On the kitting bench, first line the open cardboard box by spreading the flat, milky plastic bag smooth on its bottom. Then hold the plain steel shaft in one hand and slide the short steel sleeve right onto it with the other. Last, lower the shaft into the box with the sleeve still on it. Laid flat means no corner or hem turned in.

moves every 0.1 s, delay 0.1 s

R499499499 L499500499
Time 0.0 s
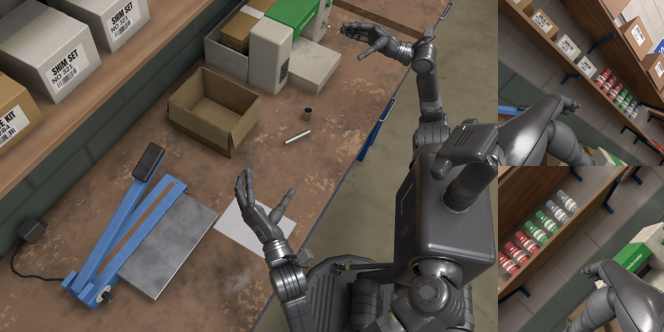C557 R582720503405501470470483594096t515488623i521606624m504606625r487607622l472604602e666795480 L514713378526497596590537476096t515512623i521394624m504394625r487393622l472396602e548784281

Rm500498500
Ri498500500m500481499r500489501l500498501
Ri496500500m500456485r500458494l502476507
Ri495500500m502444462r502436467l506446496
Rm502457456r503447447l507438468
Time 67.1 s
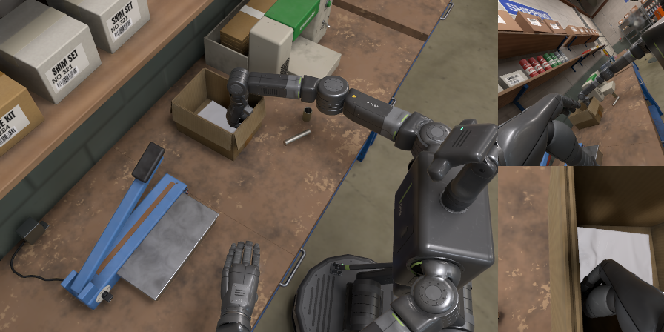C557 R506813495559580514424560474000t514542624i523548625m505548625r488547622l473549609e569751478 L503733331508584554488554417096t515512623i521394624m504394625r487393622l472396602e541764276

R501498500
R501493499500501500500
R500487499500502500500
R500482500500502500500
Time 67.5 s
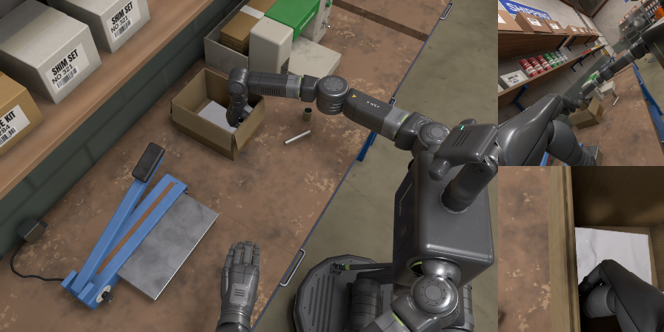C557 R506811495559580513424560475000t514543624i523548625m505548625r488547622l473549609e569750478 L503733331508584554488554417096t515512623i521394624m504394625r487393622l472396602e541764276

R498481499500503501500
R495481498500508502500e497488497
R491484497500512504500t501504499i498499499m499500500r500504500l500504500
R488485497500516506500t501500500i499501500m499502500
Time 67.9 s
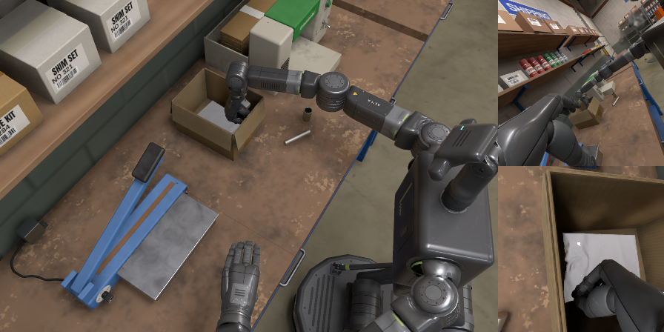C557 R503804494558581507420558482000t514542624i522549625m504548625r488547622l473549609e569746478 L503733331508584554488554417096t515512623i521394624m504394625r487393622l472396602e541764276

R486487496500518507500t501500500i499501500
R485487497500519507500t501500499i500501500
R485487496500519507500t501502499
R486487496500519507500t501503499i500501500m500499500
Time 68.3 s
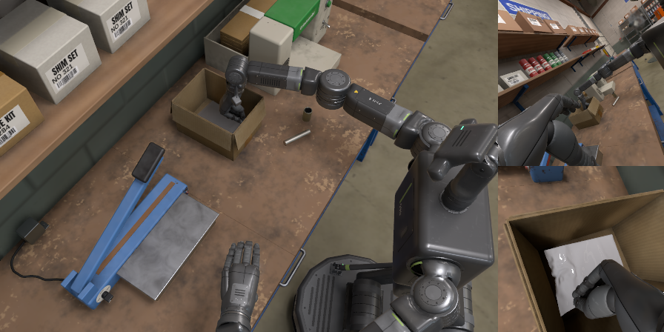C557 R496799492550587493414550505000t513540624i521548625m504550625r488551622l473552609e569744478 L503733331508584554488554417096t515512623i521394624m504394625r487393622l472396602e541764276

R487487496500519507500t501504499i500501500
R489489497500515506500
R492492497500511504500
R496496498500506502500
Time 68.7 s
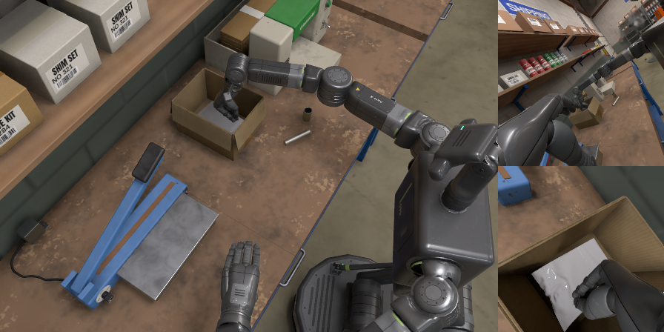C557 R491795490540590483413543524000t513540624i521548625m504550625r488551622l473552609e570742479 L503733331508584554488554417096t515512623i521394624m504394625r487393622l472396602e541764276

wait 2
R502499500
hold
Rt501503499
hold
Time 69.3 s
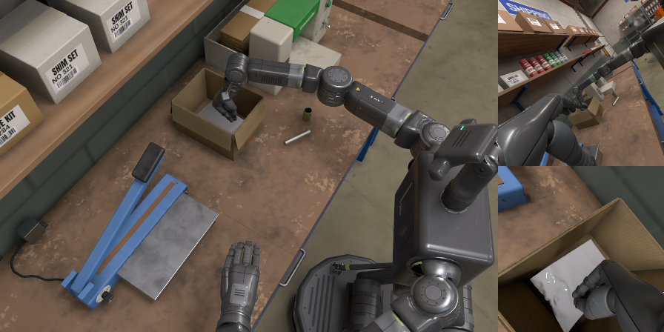C557 R490795490539590482413543525000t513540624i521548625m504550625r488551622l473552609e570742479 L503733331508584554488554417096t515512623i521394624m504394625r487393622l472396602e541764276

Ri501502500
hold
R501503499500502500500
R500509498499504500500
R500518495497507500500
R499524494496510500500
R499527493496511499500
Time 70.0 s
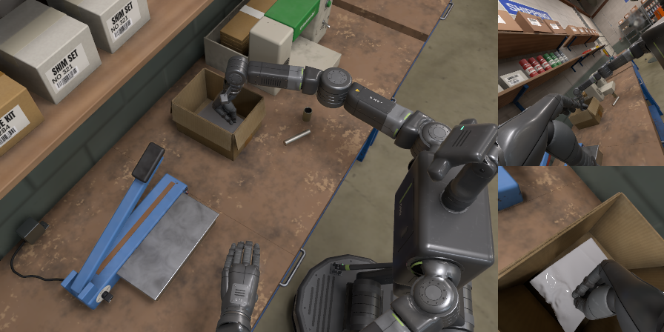C557 R490800489538590477415543531000t513540624i522548625m504550625r488551622l473552609e570746479 L503733331508584554488554417096t515512623i521394624m504394625r487393622l472396602e541764276

R498526494496510499500
R499521495497507500500
R500515497498504500500
R501509499
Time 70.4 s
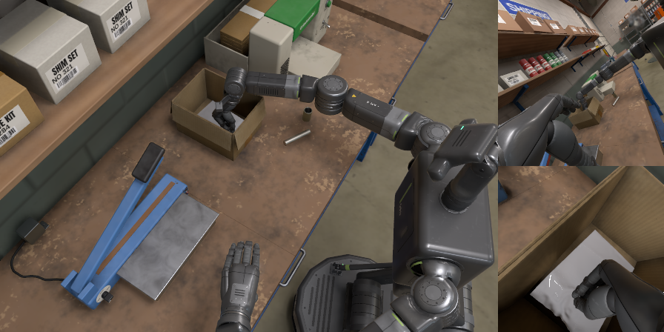C557 R489810486535588468420546539000t513540624i522548625m504550625r488551622l473552609e568751477 L503733331508584554488554417096t515512623i521394624m504394625r487393622l472396602e541764276

R502507500
R502504500
R501501500t502507497i500496498m501496499r500496500l500496500
Rt502512496i499493497m501496499
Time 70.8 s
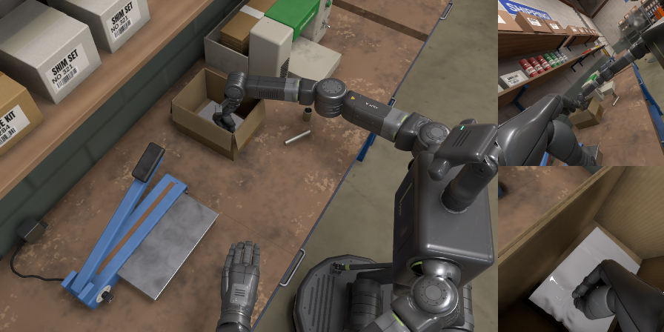C557 R489813486535588468420546539000t513540624i522548625m504549625r488551622l473552609e568752476 L503733331508584554488554417096t515512623i521394624m504394625r487393622l472396602e541764276

R501500500500499500500t503514495i499493497m501496499
R501500500500498500500
R500500500500497500500
R500500501500497500500t503515495i498495498
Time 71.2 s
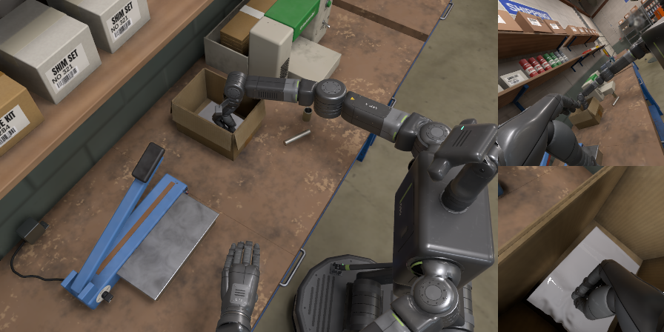C557 R489813486536588468420546537000t513540624i522545624m505547625r488547622l473549609e567752475 L503733331508584554488554417096t515512623i521394624m504394625r487393622l472396602e541764276

R500499501500497500500i498494498m500498499
R500499501500497500500
R500499501500497501500i498493497
hold
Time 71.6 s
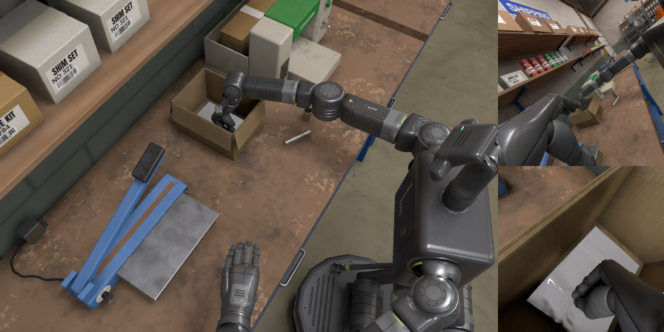C557 R488813486537588470418546534000t513541624i522547625m505547625r488547622l473549609e565752472 L503733331508584554488554417096t515512623i521394624m504394625r487393622l472396602e541764276

R501500501500498500500
hold
hold
hold
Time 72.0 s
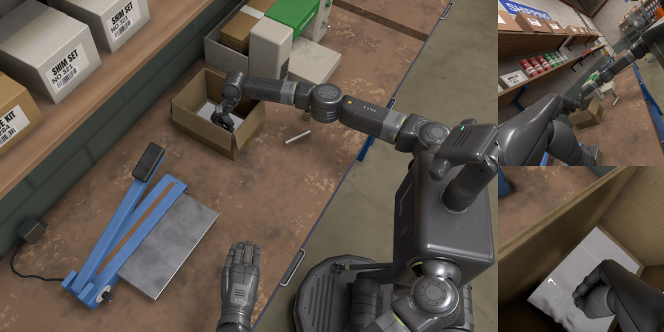C557 R488813487538588471417546532000t513541624i521548625m504547625r488547622l473549609e564752470 L503733331508584554488554417096t515512623i521394624m504394625r487393622l472396602e541764276

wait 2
R502497500
R502494500
R502488500
R502482501501501501500
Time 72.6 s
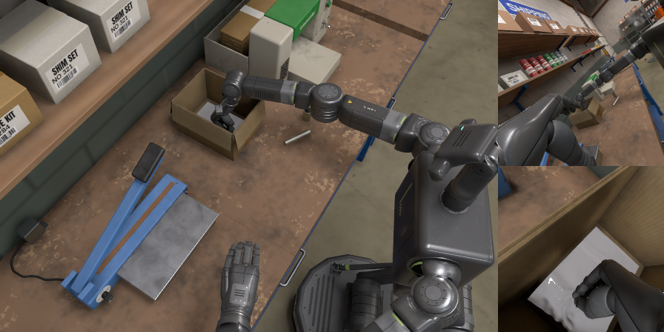C557 R488812487538588471417546532000t513542624i521548625m504548625r488547622l473549609e565751472 L503733331508584554488554417096t515512623i521394624m504394625r487393622l472396602e541764276

R501475502502501503500e510485516
R501468502504502505500l500501500
R500462504507504507500t503503499i500501500m499505500r499508501l498507501
R500458505509505509500t502485501i501521503m499521501r499521502l497519502
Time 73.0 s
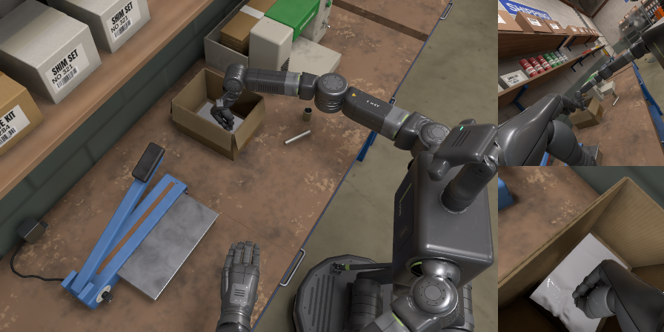C557 R487802488533591474416541536000t513542624i521548625m504549625r488547622l473549609e571744481 L503733331508584554488554417096t515512623i521394624m504394625r487393622l472396602e541764276

R499454506511506510500t501472501i501529502m499526501r499530501l498529501
R498454506511506511500t501472500i500525500m500526500r500522499l501524500
R498457505510506511500t500482500i500517498r501511498
R499464505509505509500i499507498r501507499l502508498
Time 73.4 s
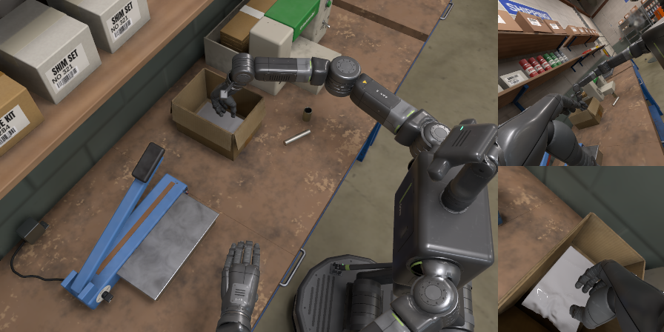C557 R486784491517598487415522548044t514517624i522575627m503576626r487575622l471577611e578736487 L503733331508584554488554417096t515512623i521394624m504394625r487393622l472396602e541764276

R500474504507504506500
R500483502504502504500r500504500
R501492501502501502500e503495501
Re502496500
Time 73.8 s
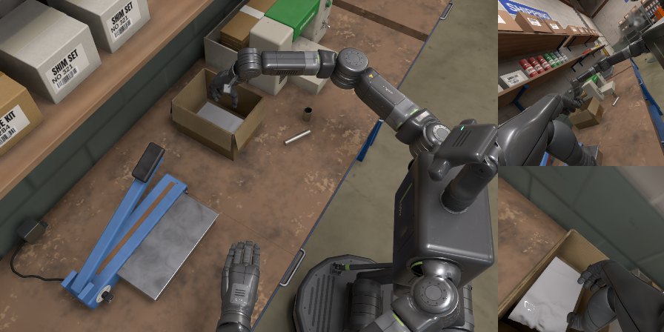C557 R485774492509599495416510554053t514513624i521580625m504580626r488580622l472583609e580732489 L503733331508584554488554417096t515512623i521394624m504394625r487393622l472396602e541764276

hold
R501500500
hold
Rt500504500i500497500m500497500r500497500l500497500
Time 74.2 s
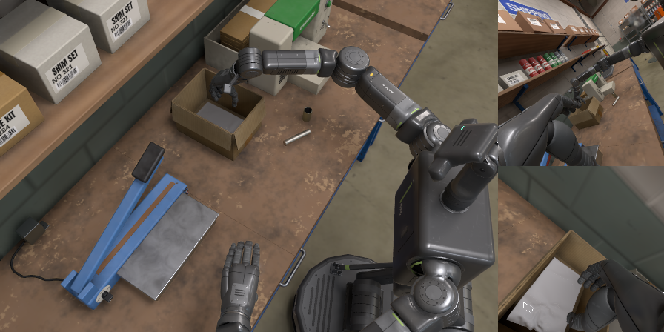C557 R485774492509599495416510554053t515513624i521580625m504580626r487581622l472583609e580732489 L503733331508584554488554417096t515512623i521394624m504394625r487393622l472396602e541764276

R503502500499496499500t500506500i500495500m500494500r500495500l500495500
R504505500499492497500r500495500l500495500
R506509501498488494500t500505500i500495500m500494500r500495500l500495500
R507512500497484492500t500504500i500495500m500494500r500494500l500495500
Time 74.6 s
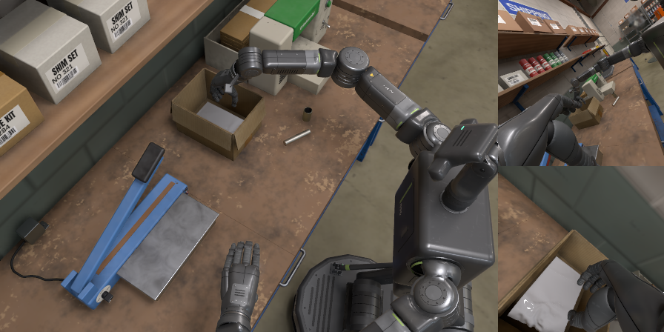C557 R486776492512599495413513547042t515518625i521575625m504575626r487576622l472578609e580733489 L503733331508584554488554417096t515512623i521394624m504394625r487393622l472396602e541764276

R508514500496482491500t500504500m500494500r500494500l500495500
R508514500497482491500t500504500i500496500m500494500r500494500l500495500
R508513500497483492500t500505500i500496500m500494500r500494500l500495500
R508514500497482492500t500505500i500496500m500494500r500494500l501495500
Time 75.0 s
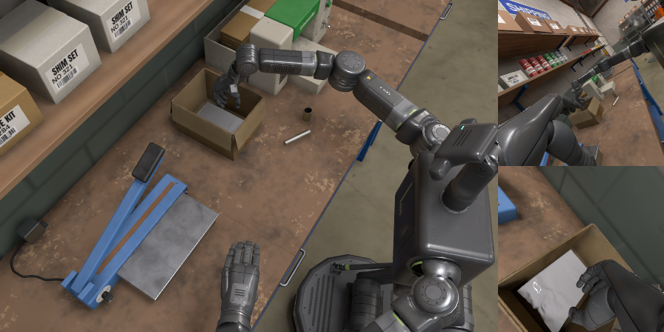C557 R489782493526596495407526524032t515522625i521570625m504568626r487569622l472572609e577736487 L503733331508584554488554417096t515512623i521394624m504394625r487393622l472396602e541764276

R508514500497482492500t500505500i500496500m500494500r500494500l501495500
R508514499497482491500t500505500i500496500m500494500r500494500l500495500
R508514499497482491500t500505500i500496500m500494500r500494500l500495500
R508513499497482491500t500505500i500496500m500494500r500494500l500495500
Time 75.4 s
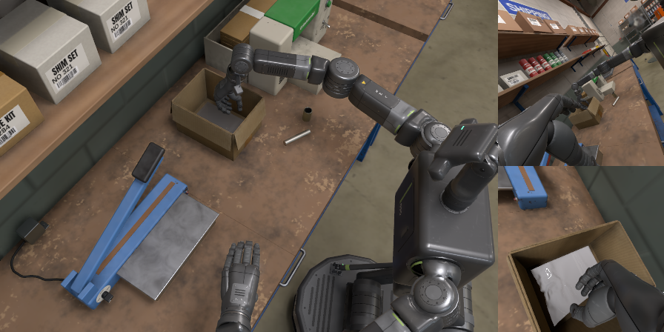C557 R492788493538592498408538498020t515528625i521565625m504560626r487561622l472566609e571739481 L503733331508584554488554417096t515512623i521394624m504394625r487393622l472396602e541764276

R510515500498482492500t500505500i500496500m500494500r500494500l500495500
R512517501499482492500t500505500i500495500m500494499r500494500l500495500
R514519503501483493500t500505500i500495500m500495499r500494500l500495500
R516521504502483493500t500506500i500495500l500495500
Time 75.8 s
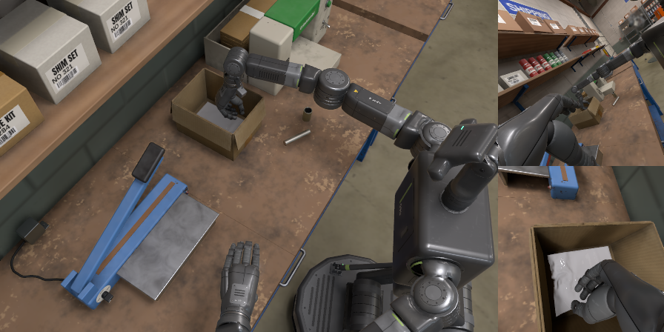C557 R496795493548587507416548475008t515534625i521560625m504553625r487554622l472560609e565742473 L503733331508584554488554417096t515512623i521394624m504394625r487393622l472396602e541764276

R517521506503483493500t500506500i500495500l500495500
R517522505503484493500t500506500i500495500l500496500
R516520504502486494500t500505500i500495500
R515517504502489496500t500503499i500499499
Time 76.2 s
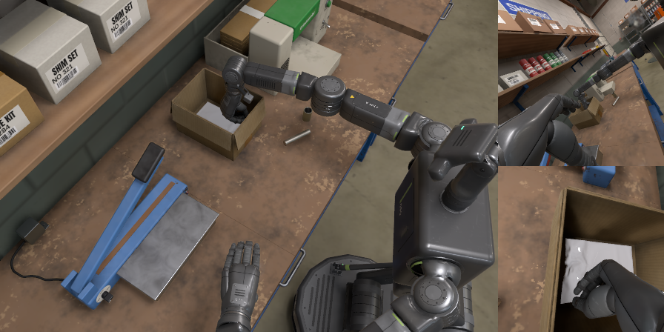C557 R503804496553582522429557458000t515541625i521554626m504551625r487551622l472554609e565747473 L503733331508584554488554417096t515512623i521394624m504394625r487393622l472396602e541764276

R512514503501494498500t501508497i500497498m500498499
R510511503t501513495i500494497m501496499
R507508502500500500500t501511496i500494498m501497499
R505507501t500503499i500497500m500499500
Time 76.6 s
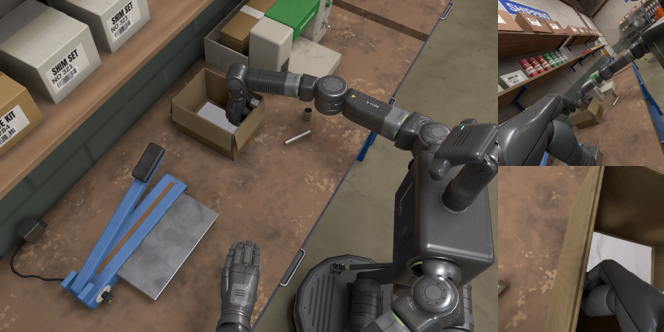C557 R507810497554580527435560454000t515544624i521554625m504550625r487551622l472553609e569750478 L503733331508584554488554417096t515512623i521394624m504394625r487393622l472396602e541764276

R503506500
R502506500
R502505500m500499500r500496500l500498500
R501503499t501508497i499495498m500497499l500495500
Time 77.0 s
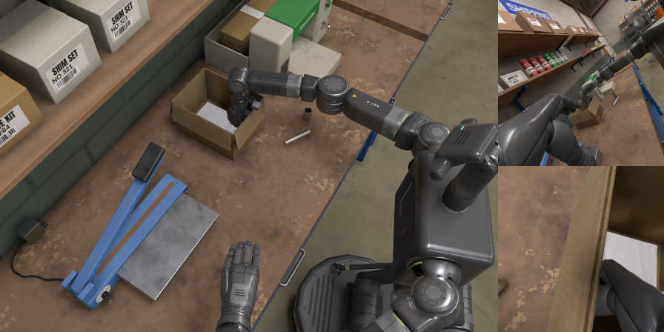C557 R508813498554580527435560454000t515543624i521553626m504550625r487551622l472553609e569751478 L503733331508584554488554417096t515512623i521394624m504394625r487393622l472396602e541764276

Rt501514495i499493497m501496498
Rl501497500
R502500500
hold
